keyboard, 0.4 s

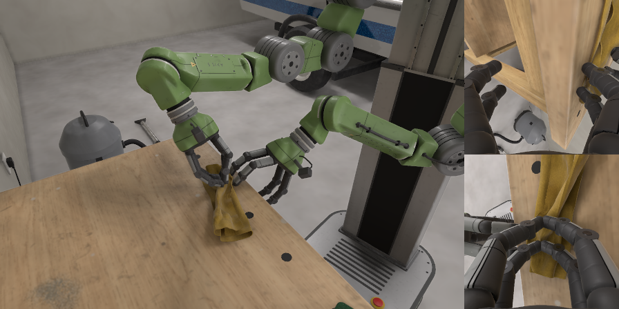R -37 455 558, 44 86 -24, -85 32 -41, 0, tips 18 -2 146, 18 7 146, -18 3 145, -18 -6 146. L 30 518 595, -73 65 -23, -62 -76 -19, 100, tips 18 58 147, 18 -58 147, -18 -58 147, -18 58 147. Camera 1364, -1 58 82, 100 3 0

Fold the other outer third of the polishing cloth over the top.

R> f4 i5 e1 j3 L> x1
